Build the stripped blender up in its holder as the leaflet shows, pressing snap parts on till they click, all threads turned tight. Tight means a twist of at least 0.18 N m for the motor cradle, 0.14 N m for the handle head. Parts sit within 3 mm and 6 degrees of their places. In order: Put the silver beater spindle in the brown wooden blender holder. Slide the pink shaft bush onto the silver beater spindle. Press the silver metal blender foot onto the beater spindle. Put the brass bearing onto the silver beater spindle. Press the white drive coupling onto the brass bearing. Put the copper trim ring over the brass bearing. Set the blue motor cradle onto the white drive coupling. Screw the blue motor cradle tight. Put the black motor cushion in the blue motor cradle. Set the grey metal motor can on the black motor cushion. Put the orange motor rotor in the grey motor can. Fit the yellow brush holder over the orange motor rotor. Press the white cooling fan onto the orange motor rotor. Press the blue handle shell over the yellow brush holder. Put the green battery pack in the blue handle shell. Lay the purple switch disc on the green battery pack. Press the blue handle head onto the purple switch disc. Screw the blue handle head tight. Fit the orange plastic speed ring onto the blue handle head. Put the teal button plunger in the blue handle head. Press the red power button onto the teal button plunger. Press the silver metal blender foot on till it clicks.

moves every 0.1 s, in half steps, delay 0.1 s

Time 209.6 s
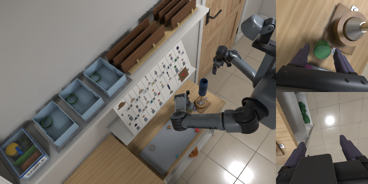C558 R597897533500600500568500573094e652853465 L535918464524594525588490453066e510806389

hold
L500500500500500500460
L500500500500500500490
L500500500500500500490
L500500500500500500490
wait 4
L500488500
L500474500
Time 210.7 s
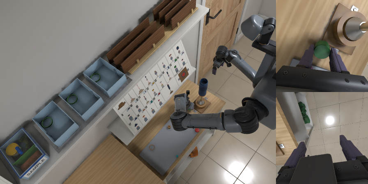C558 R597897533500600500568500573094e652853465 L535918464524594525588490453043e510806389

L498458501
L500446500
L500434500500504500500
L502426499499508503500
L502414499496516506500
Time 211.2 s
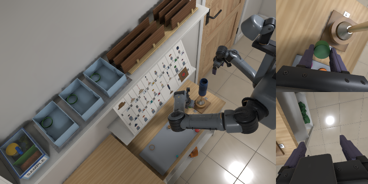C558 R597897533500600500568500573094e652853465 L535905464524594525587491452043e506799385

L503404501495522509500
L503396501496524510500
L504396500494526511500e491430519
L504396498493526509500e494426522
L504396500495526509500
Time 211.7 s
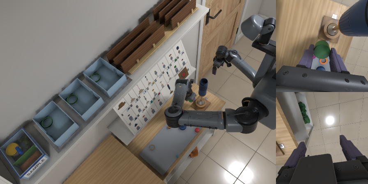C558 R597897533500600500568500573094e652853465 L536879464519597517577496436043e502782387

L504396500496526510500
L504396498494526511500
L503396501493526509500e508416520
L503396503493526509500e516402522
L508396503494526511500e527392523
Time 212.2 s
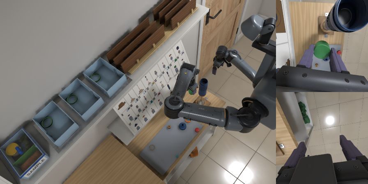C558 R597897533500600500568500573094e652853465 L536851463513599509560499420043e503762391

L518402506494528511500e537390526
L541422515494530511500e546404542
L562448524495528513500e551432559
L565474525496522510500e548454558
L552492520498516505500e542464543
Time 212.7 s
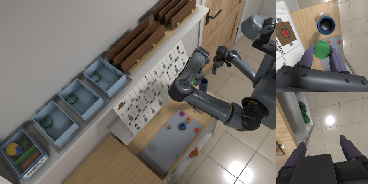C558 R597897533500600500568500573094e652853465 L545828467503600502536501407043e513737401

L528500510e525480522
L508500503500502500500
hold
hold
L510502504
